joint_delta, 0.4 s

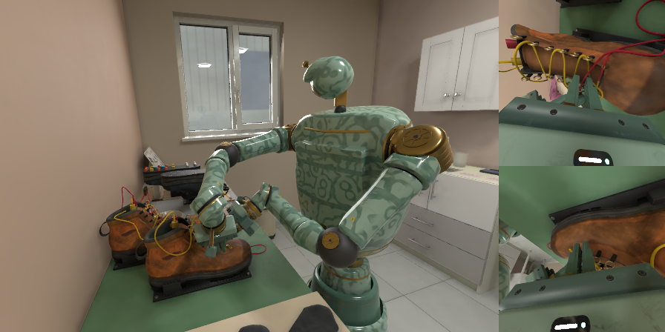R joints 93 4 -104 65 -132 128 -57, 488 -82 877, -26 -38 -89, 94 -31 -14, 4. L joints 54 -4 -83 97 30 -114 19, 470 -123 884, 79 -13 -59, -57 17 -80, 11. Torso joints 298. Base. Camera 710 511 1280, -47 -85 -22, -87 49 -3

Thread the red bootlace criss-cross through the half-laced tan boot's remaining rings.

R485500564500478469651496 L477497512537507448505501 B500500500
